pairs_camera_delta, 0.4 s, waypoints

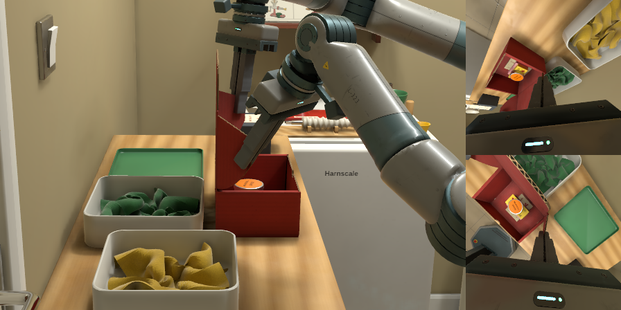R 10 -96 1535, -12 97 21, -66 -23 71, 2. L 21 6 1284, -44 68 59, -64 22 -74, 2. Base. Camera 544, 1 -95 -30

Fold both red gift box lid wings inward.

R: position x=+11 y=+6 z=-16 rotation rx=-0.3 ry=+20.1 rz=+5.8 grip=-2 | L: position x=+11 y=-6 z=+19 rotation rx=+0.2 ry=-19.6 rz=-6.6 grip=-2 | base forward=+0 left=+0 turn_left=+0.0
